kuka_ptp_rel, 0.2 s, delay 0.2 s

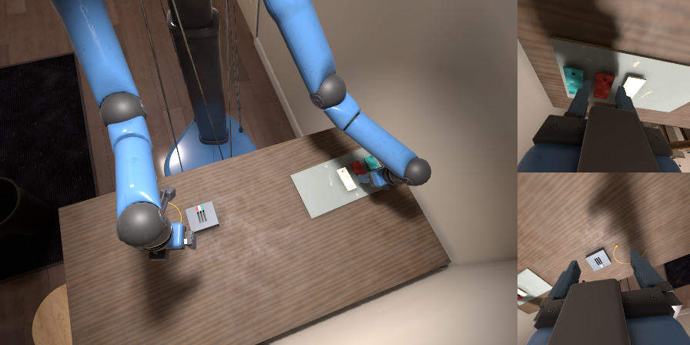R joints -20 46 68 0 -114 20, 638 -16 236, 0 0 -100, 0 -100 0, 94. L joints 46 37 50 -9 -105 -26, 399 593 54, -32 -12 -94, 35 -93 0, 48. Torso joints 773. Base. Camera 745 151 951, -37 7 -92, 4 100 6

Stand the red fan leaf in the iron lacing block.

R: PTP_REL {A1 0.02, A2 -0.02, A3 0.05, A4 0.01, A5 -0.02, A6 -0.01}
L: PTP_REL {A1 0.05, A2 -0.10, A3 -1.32, A4 0.03, A5 1.43, A6 0.17}
